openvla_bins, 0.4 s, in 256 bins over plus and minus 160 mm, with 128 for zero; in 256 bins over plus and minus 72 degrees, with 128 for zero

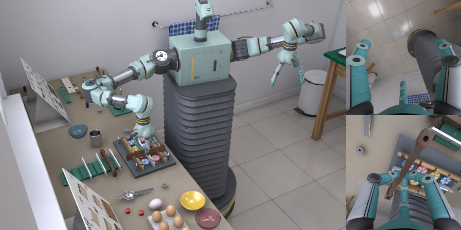R -124 157 1705, 2 85 53, -34 -49 80, 4, tips 0 -15 146, 8 5 144, -3 5 145. L 515 -171 1742, 1 82 57, -80 35 -50, 142, tips 0 82 147, 71 -41 147, -71 -41 147. Base. Camera 1200, -1 -83 -56

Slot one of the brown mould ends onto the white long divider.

142 133 135 128 122 124 8 128 128 128 128 128 128 128 128 128 128 128 128 128 128 128 255 128 128 128 128 128 128 128 128 128 128 128 128
